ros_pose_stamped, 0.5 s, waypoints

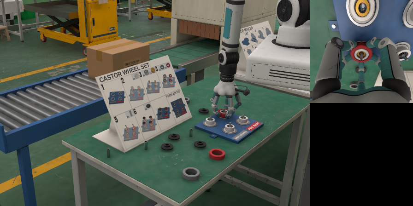R 337 -265 36, 0 0 -100, 93 37 0, 52, tips 0 -33 147, 32 -10 146, 20 28 147, -20 28 147, -32 -10 146. Base. Camera -46 1240 722, 40 -83 -39, -90 -44 1
pose: {position: {x: 0.3368, y: -0.2650, z: 0.0363}, orientation: {x: -0.560, y: -0.829, z: 0.000, w: 0.001}}
gripper: {position: 0.0522}
thumb: {thumb_x: 0.0000, thumb_y: -0.0333, thumb_z: 0.1466}
index: {index_x: 0.0322, index_y: -0.0103, index_z: 0.1462}
middle: {middle_x: 0.0203, middle_y: 0.0279, middle_z: 0.1468}
ring: {ring_x: -0.0202, ring_y: 0.0280, ring_z: 0.1465}
little: {little_x: -0.0321, little_y: -0.0101, little_z: 0.1464}
base: {forward: 0.0000, left: 0.0000, turn_left: 0.000}

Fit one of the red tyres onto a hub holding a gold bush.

pose: {position: {x: 0.3368, y: -0.2650, z: 0.0363}, orientation: {x: -0.560, y: -0.829, z: 0.001, w: 0.001}}
gripper: {position: 0.0565}
thumb: {thumb_x: 0.0000, thumb_y: -0.0354, thumb_z: 0.1461}
index: {index_x: 0.0344, index_y: -0.0104, index_z: 0.1457}
middle: {middle_x: 0.0214, middle_y: 0.0304, middle_z: 0.1471}
ring: {ring_x: -0.0215, ring_y: 0.0304, ring_z: 0.1470}
little: {little_x: -0.0343, little_y: -0.0106, little_z: 0.1461}
base: {forward: -0.0001, left: 0.0002, turn_left: 0.000}
